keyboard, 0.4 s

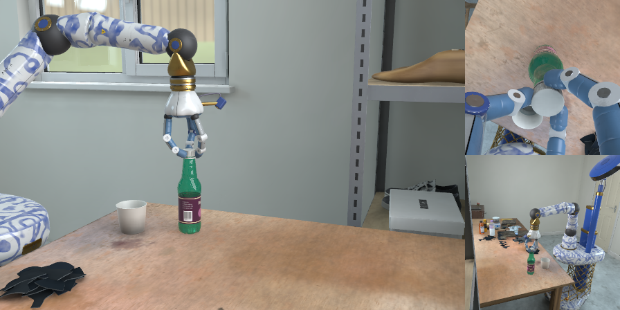R -112 229 1172, 2 100 1, -27 1 -96, 27, tips 0 -17 143, 27 -6 144, 2 19 139. Camera 1174, 0 20 98, 100 0 0

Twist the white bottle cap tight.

> d2 r3 z3 thumb 0 -21 9 index 39 8 20 middle -15 22 14
